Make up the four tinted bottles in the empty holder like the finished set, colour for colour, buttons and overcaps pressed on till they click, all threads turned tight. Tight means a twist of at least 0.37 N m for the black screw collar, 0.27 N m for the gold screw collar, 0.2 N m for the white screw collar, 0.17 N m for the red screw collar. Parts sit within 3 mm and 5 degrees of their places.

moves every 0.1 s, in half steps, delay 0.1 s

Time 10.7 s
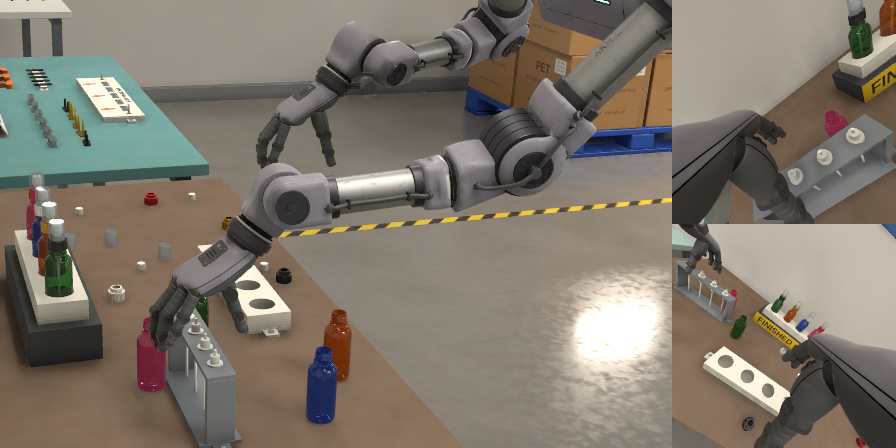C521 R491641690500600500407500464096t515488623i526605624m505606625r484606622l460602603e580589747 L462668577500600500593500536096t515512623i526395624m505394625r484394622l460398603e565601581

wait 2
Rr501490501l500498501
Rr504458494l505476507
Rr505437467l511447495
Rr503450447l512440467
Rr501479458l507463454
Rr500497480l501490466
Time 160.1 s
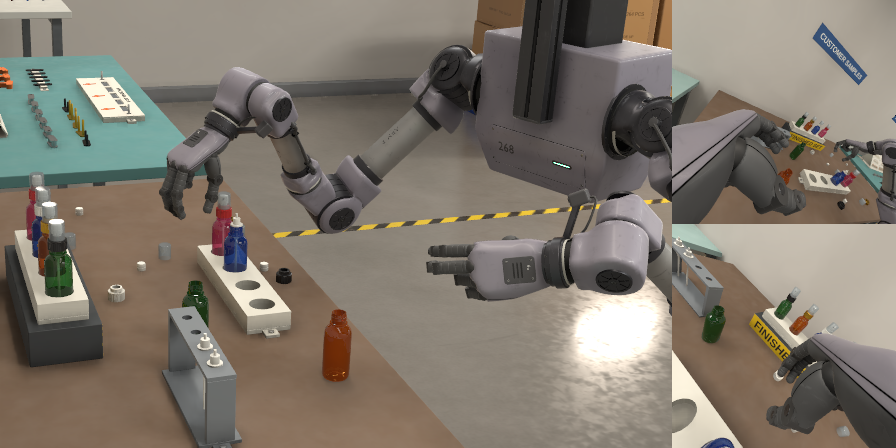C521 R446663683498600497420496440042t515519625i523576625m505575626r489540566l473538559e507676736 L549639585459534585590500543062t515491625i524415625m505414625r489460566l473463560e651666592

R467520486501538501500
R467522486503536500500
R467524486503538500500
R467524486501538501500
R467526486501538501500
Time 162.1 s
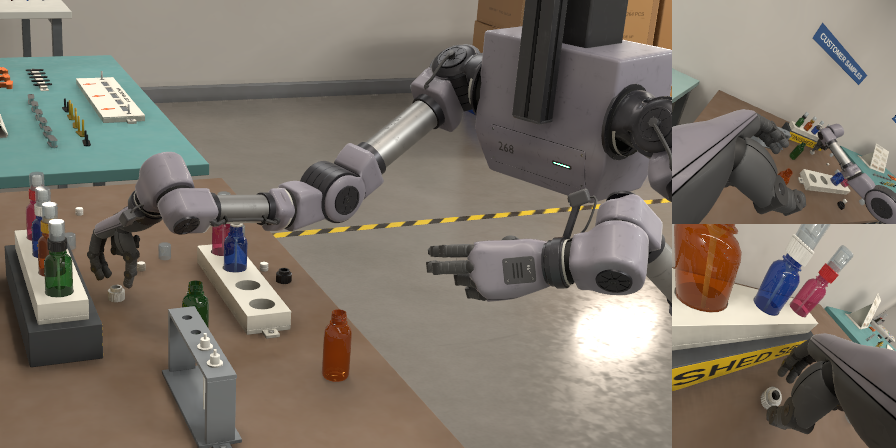C521 R415690670500600500417500556042t515519625i523576625m505575626r489540566l473538559e506656696 L549639585459534585590500543062t515491625i524415625m505414625r489460566l473463560e651666592

R500500500
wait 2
R500508500
R500518500
R500526500
R500530500t500504500i500499500m500498500
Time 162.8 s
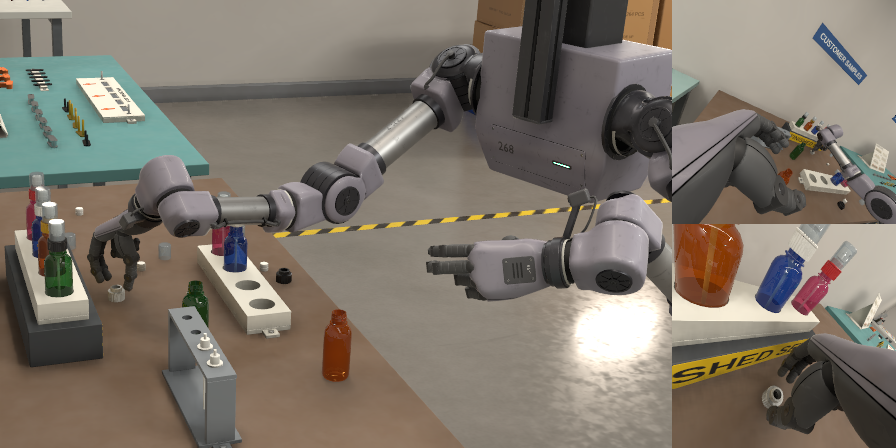C521 R415692670500600500417500556042t515519625i523576625m505575626r489540566l473538559e506657696 L549639585459534585590500543062t515491625i524415625m505414625r489460566l473463560e651666592

R500524500t500507500i500495500m500494500
R500514500t500507500
R500506500t500506500i500495500m500494500
R500502500500502500500t500505500i500495500m500494500
Rt500505500i500495500m500494500
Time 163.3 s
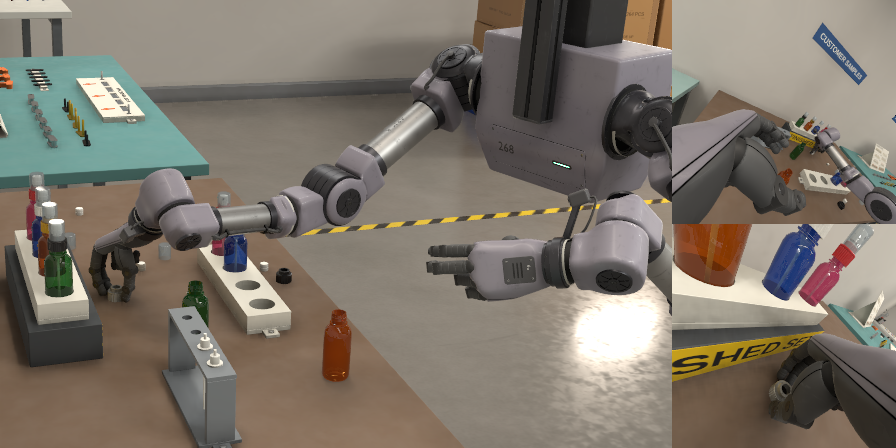C521 R414698670500600500417500556029t515526625i523571625m505569626r489540566l473538559e506658697 L549639585459534585590500543062t515491625i524415625m505414625r489460566l473463560e651666592

Rt500500499i500495500m500499499
Rt500500499i500495500m500500499
Rt501506499i500499500m500496499
Rt502515497i500496499m500492498r500500498l500500498
R500498500t502519495i500495498m500491497r500500497
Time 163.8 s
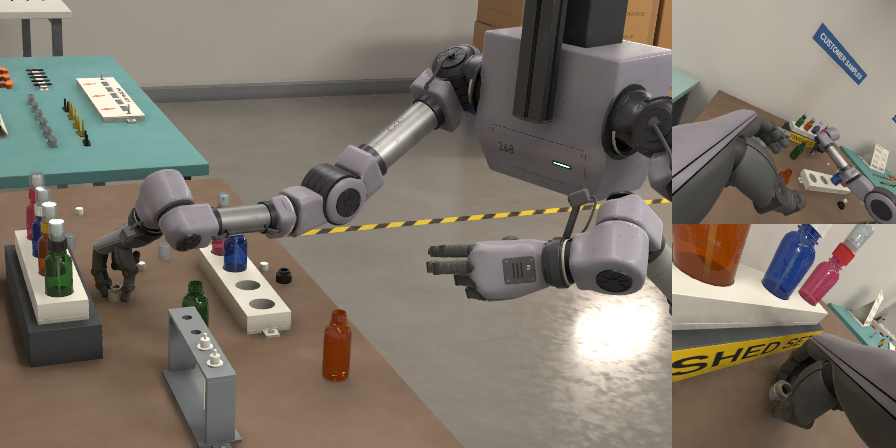C521 R415698670500600500417500557024t515527624i522565626m505566625r489540566l473538559e506657697 L549639585459534585590500543062t515491625i524415625m505414625r489460566l473463560e651666592

R500492500i499493498l500500497
R500480500m500491497r500500497
R500458500t501515496r500500497l500500498
R500442500l500500498
R499450501r500500497l500500498
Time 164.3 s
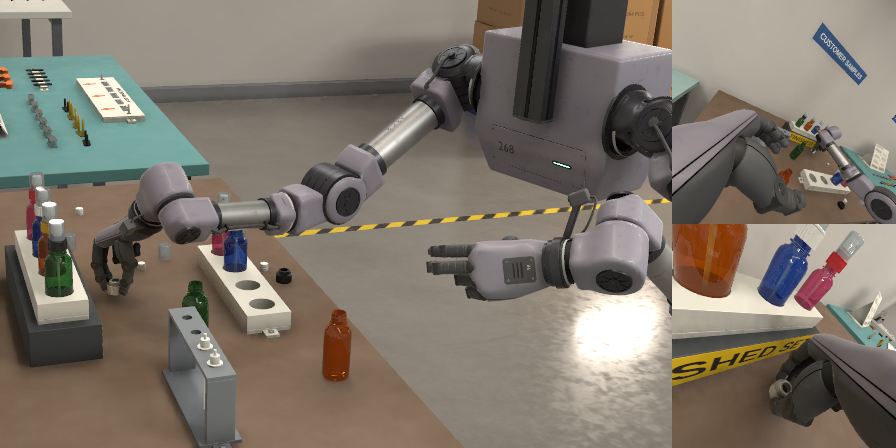C521 R415693670500600500418500557021t515530624i522566625m505566626r489540562l473538556e506657696 L549639585459534585590500543062t515491625i524415625m505414625r489460566l473463560e651666592

R499470501
R501486501r500501497l500501498
hold
hold
Rt500516496r500501499l500501498
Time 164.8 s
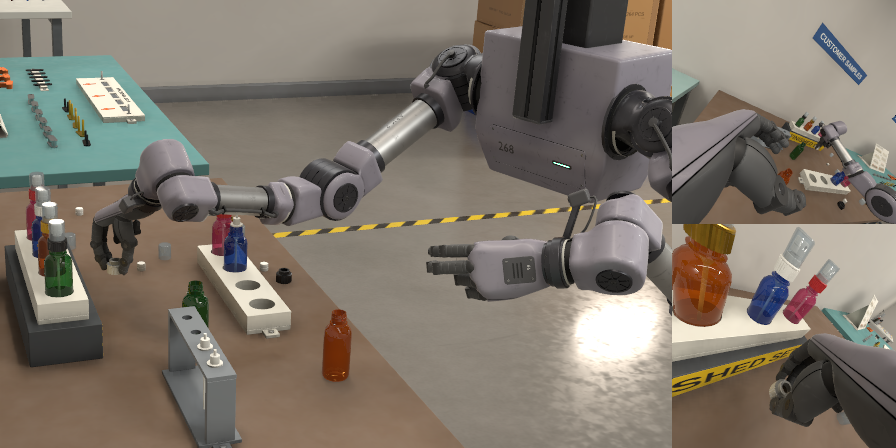C521 R415685671500600500418500557021t515529624i522566625m505565626r488541557l473538553e505655696 L549639585459534585590500543062t515491625i524415625m505414625r489460566l473463560e651666592

hold
B498497502
B493491505
B488484509
Rt502516495m500490496r500501499l500501500 B484478513
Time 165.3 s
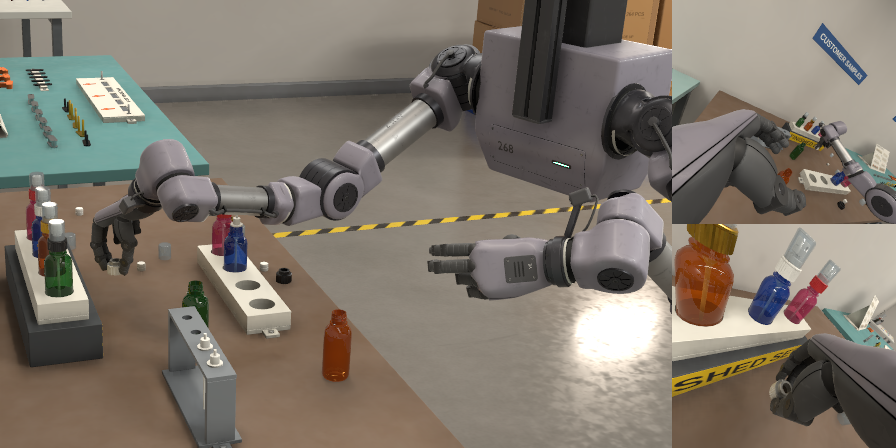C521 R415685670500600500417500556021t514529625i522566625m505566626r488542557l472539551e505655697 L550638586459534584590500544062t515491625i524415625m505414625r489460566l473463560e652666594

B479471517
Rt502517495i499492498m500489496 B475465520
B472461523
B469456526
B466452528
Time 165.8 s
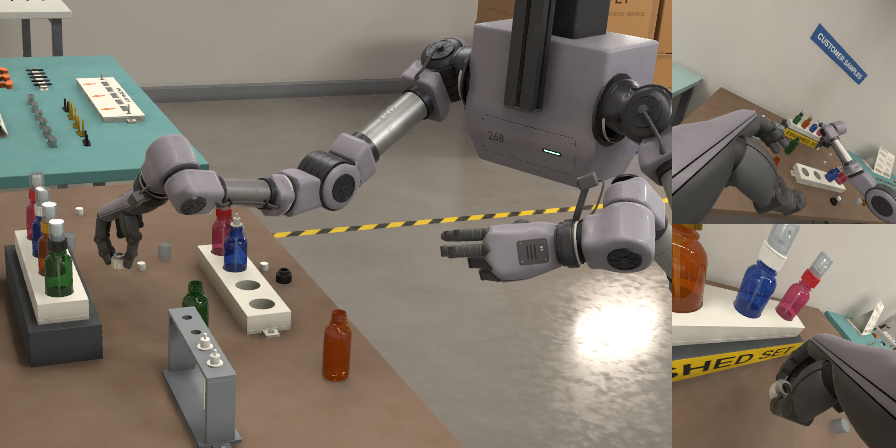C521 R415685678500600500414500550021t515530625i522566625m505565626r488543556l472540551e503655710 L556639602453534581587500550062t515491625i524415625m505414625r489460566l473463560e657666617

B464448529
B463446531
B461444533
B460443533
R500500500 B460442533
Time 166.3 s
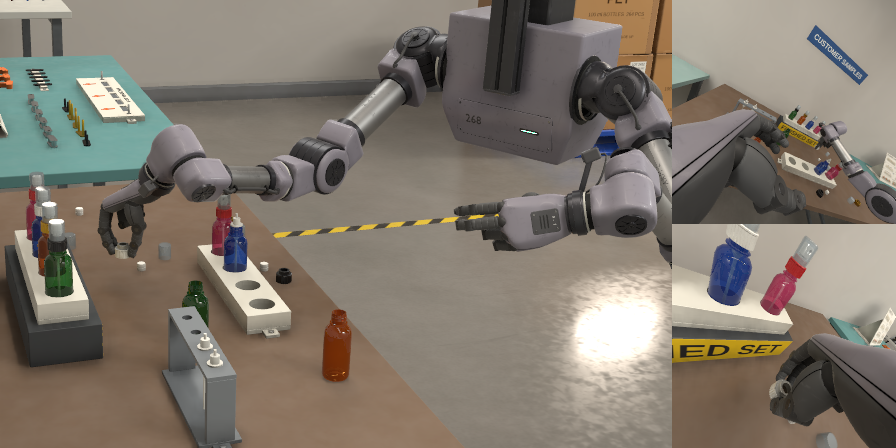C521 R414685691500600500408500540021t515530625i522565625m505565626r488543556l472540551e498655732 L563639632444534575580500560062t515491625i524415625m505414625r489460566l473463560e662666658

B460443532
B461446531
B462446531
B465450529
B467452528
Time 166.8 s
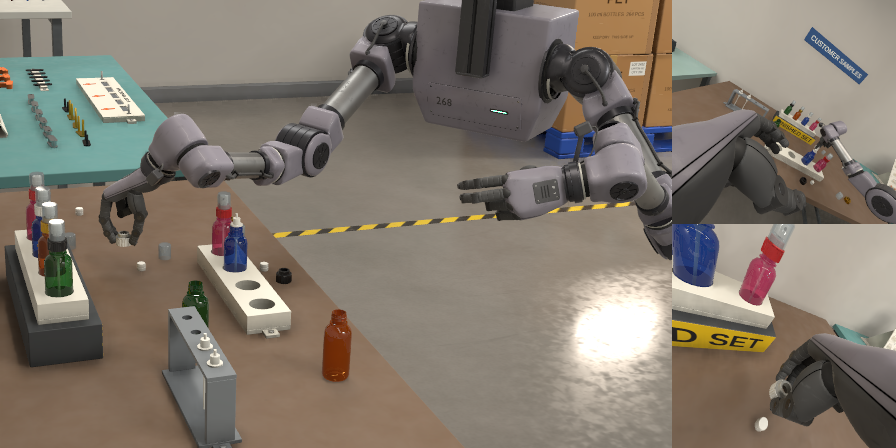C521 R412685705500600500404500528021t515530625i522565625m505565626r488543556l472540551e490655756 L567639664435534568572500569062t515491625i524415625m505414625r489460566l473463560e662666702

B470456525
B472460523
B476468519
B480473516
B485479513
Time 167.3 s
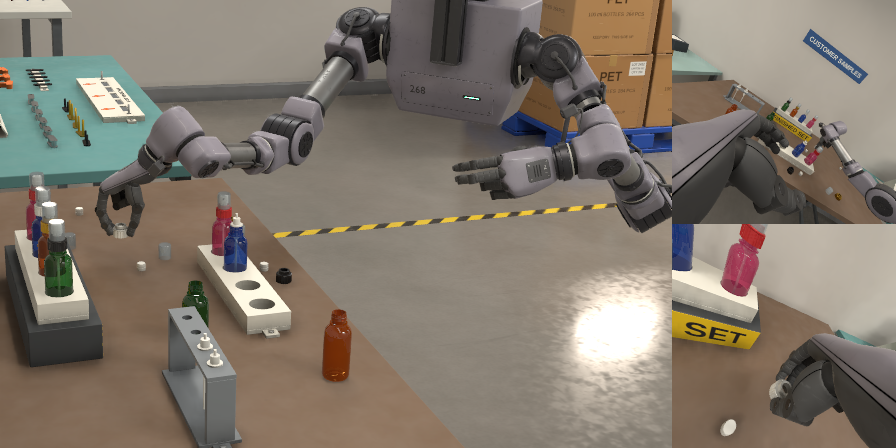C521 R409685714500600500402500519021t515530625i522565625m505565626r488543556l472540551e482655773 L567639688429534562566500575062t515491625i524415625m505414625r489460566l473463560e658666735

B489485509
B494492505
hold
hold
hold
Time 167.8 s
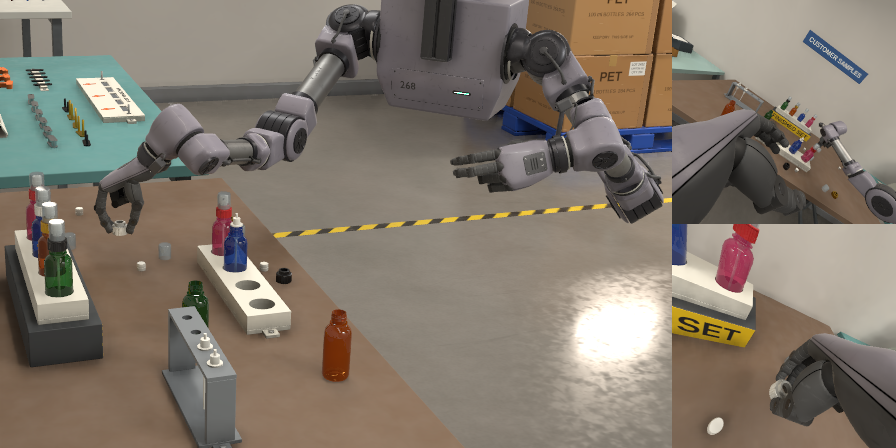C521 R408685717500600500401500516021t515530625i522565625m505565626r488543556l472540551e480655777 L567639695427534560563500577062t515491625i524415625m505414625r489460566l473463560e656666745

hold
hold
hold
hold
R504496498500494500500 L484506499
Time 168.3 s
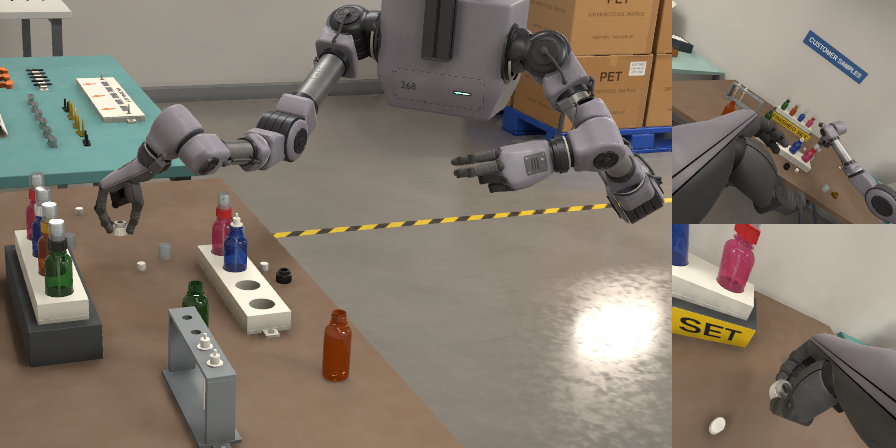C521 R408685716500600500401500516021t515530625i522565625m505565626r488543556l472540551e480655777 L567639695427534560563500577062t515491625i524415625m505414625r489460566l473463560e656666745

R508490497500488500500t501517495m500489495 L466514496
R514484494500478500500 L440524494
R521480489500470500500 L418532492
R524476489500466500500 L405536491
R526476489500462500500 L399540488
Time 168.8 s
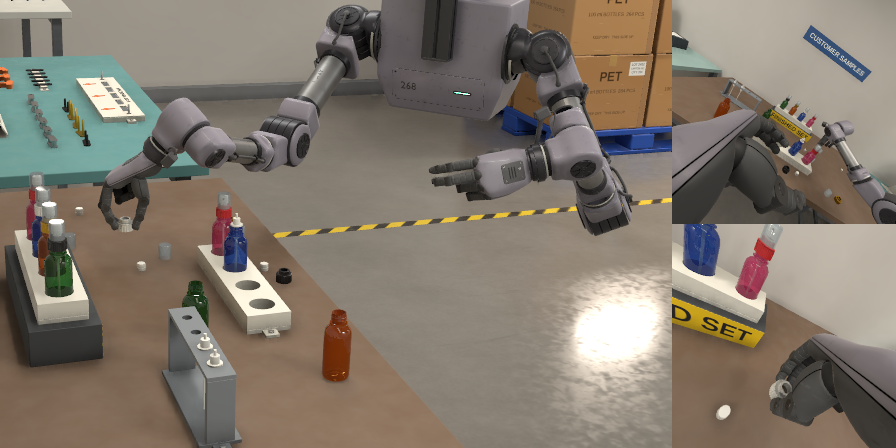C521 R412682715500600500400500501021t515529625i522565625m505565625r488543556l472540551e481658779 L555644694427534560564500577062t515491625i524415625m505414625r489460566l473463560e638675744

R528476488500462500500t501518494m500488495 L398542490
R525478488500464500500t501519494 L401542490
R528476488500462500500i499492497 L399542488
R526478489499462499500 L399540488
R526480489500462497500 L399540488
